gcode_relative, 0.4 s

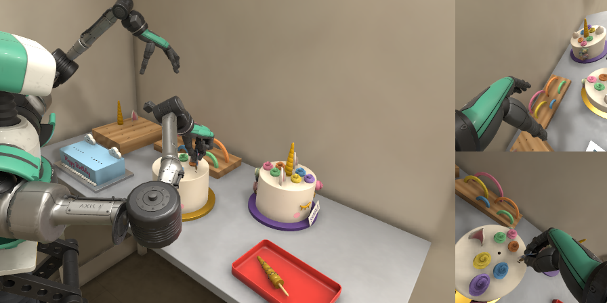R 521 31 1048, 8 4 -100, 87 49 10, 0, tips 15 40 125, 24 54 125, 6 53 126, -10 40 61, -21 40 55. L 481 318 1237, 0 0 -100, -100 0 0, 96, tips 15 12 123, 21 -106 124, 4 -106 125, -13 -107 122, -28 -104 102. Base. Camera 216 -859 1553, 37 81 -46, 92 -39 6

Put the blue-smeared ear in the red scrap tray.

T1 G91 G1 X9.9 Y-26.7 Z19.1 A2.5 B0.6 C-4.1 S0.0
